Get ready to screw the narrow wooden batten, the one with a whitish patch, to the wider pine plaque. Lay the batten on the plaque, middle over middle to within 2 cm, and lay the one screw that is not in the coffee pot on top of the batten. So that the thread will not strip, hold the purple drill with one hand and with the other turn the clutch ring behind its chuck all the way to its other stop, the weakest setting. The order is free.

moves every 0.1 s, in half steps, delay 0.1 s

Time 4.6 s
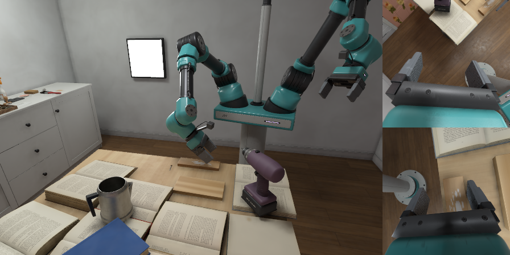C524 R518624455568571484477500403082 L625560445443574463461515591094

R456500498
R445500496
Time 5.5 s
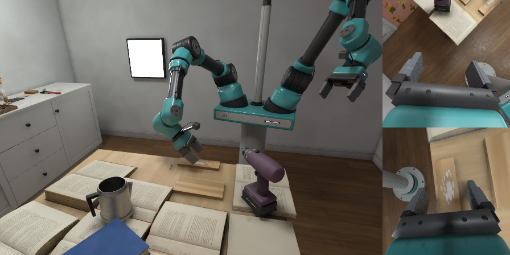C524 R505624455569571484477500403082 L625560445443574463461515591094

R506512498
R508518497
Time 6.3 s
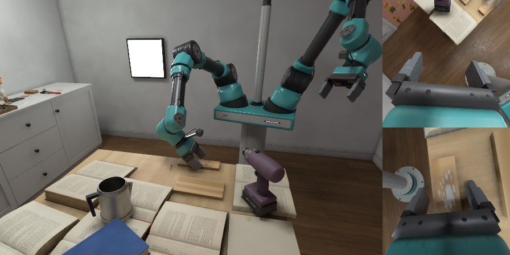C524 R508631454569571484478500402082 L625560445443574463461515591094

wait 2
R500500500500500500461
hold
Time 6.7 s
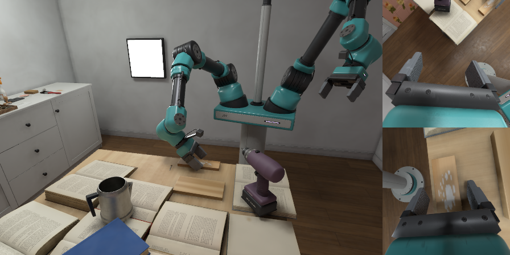C524 R508631454569571484478500403082 L625560445443574463461515591094

hold
hold
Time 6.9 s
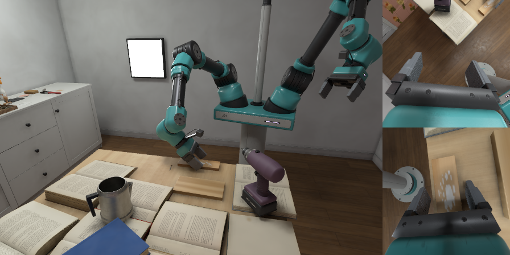C524 R508631454569571484478500403071 L625560445443574463461515591094

hold
hold
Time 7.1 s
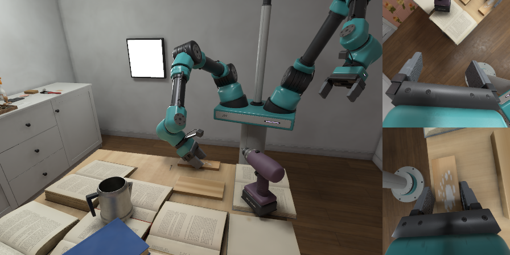C524 R508631454569571484478500403052 L625560445443574463461515591094

hold
hold
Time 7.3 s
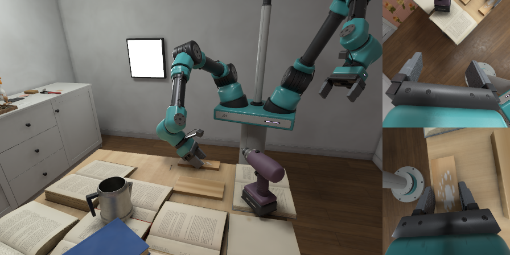C524 R508631454569571484478500403052 L625560445443574463461515591094

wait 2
R499488498
R499474498
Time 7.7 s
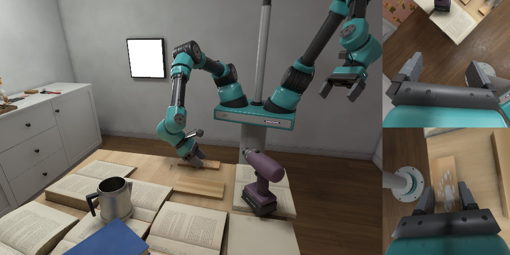C524 R508630454569571484478500403052 L625560445443574463461515591094

R501462492
R502460479
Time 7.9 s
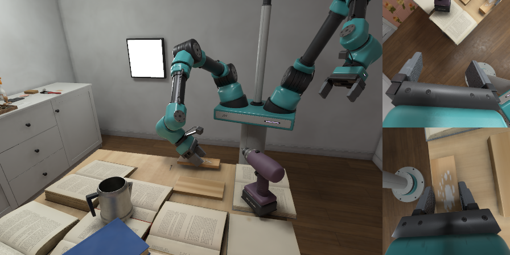C524 R508627454569571484478500403052 L625560445443574463461515591094

R502466449500502500500
R502482423
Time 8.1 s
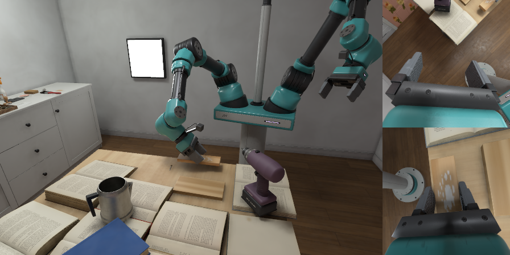C524 R508623450569571484478500403052 L625560445443574463461515591094

R503498408499504498500
R504504399499504498500
